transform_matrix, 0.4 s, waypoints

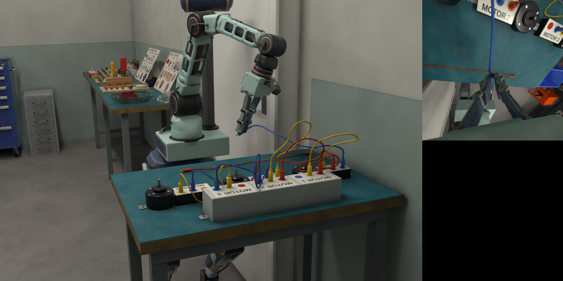R 466 75 982, -22 -27 -94, 54 -83 12, 11. Base. Camera 1827 -480 1333, -92 30 -26, 32 95 -2
matrix: 0.813 0.541 -0.217 0.466 0.482 -0.833 -0.272 0.075 -0.328 0.117 -0.938 0.982; gripper: 0.011
base: 0.000 0.000 0.000

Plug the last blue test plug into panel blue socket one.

matrix: 0.912 0.385 0.143 0.581 0.397 -0.915 -0.067 0.098 0.106 0.118 -0.987 0.999; gripper: 0.000
